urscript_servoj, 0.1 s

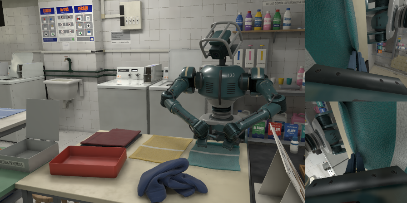R joints 77 12 -101 62 124 -104 -39, 379 -57 848, -77 1 -64, 64 0 -77, 4. L joints 78 17 -102 67 124 -103 -61, 373 86 846, -77 -1 -64, -60 36 71, 4. Torso joints 372. Base. Camera 1801 116 1397, -93 -31 -22, -31 95 -2
servoj([1.3508, 0.2014, -1.7712, 1.0839, 2.1714, -1.8133, -0.6784]) # right
rq_move(245) # right
servoj([1.3548, 0.2932, -1.7814, 1.1719, 2.1601, -1.8013, -1.0601]) # left
rq_move(245) # left
set_torso([0.372])
set_base([0.000, 0.000, 0.0000])

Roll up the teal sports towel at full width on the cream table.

servoj([1.3505, 0.2014, -1.7712, 1.0829, 2.1722, -1.8144, -0.6787]) # right
rq_move(251) # right
servoj([1.3551, 0.2933, -1.7824, 1.1711, 2.1620, -1.8010, -1.0486]) # left
rq_move(248) # left
set_base([0.000, 0.000, 0.0001])
